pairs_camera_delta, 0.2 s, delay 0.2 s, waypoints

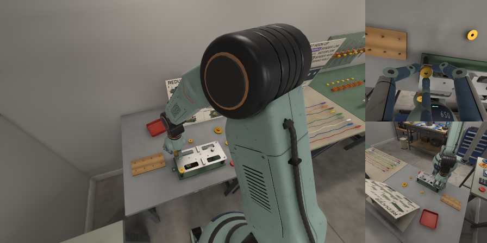R -32 154 696, 1 66 75, 100 4 -5, 30, tips 0 -23 146, 20 12 146, -20 11 146. Base. Camera 715, 0 -65 -76

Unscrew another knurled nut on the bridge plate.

position x=+0 y=+1 z=+0 rotation rx=+0.0 ry=+23.9 rz=+27.1 grip=-12 thumb thumb_x=+0 thumb_y=+5 thumb_z=+0 index index_x=-7 index_y=-4 index_z=+0 middle middle_x=+4 middle_y=-2 middle_z=+0 | base forward=-1 left=+0 turn_left=+0.0
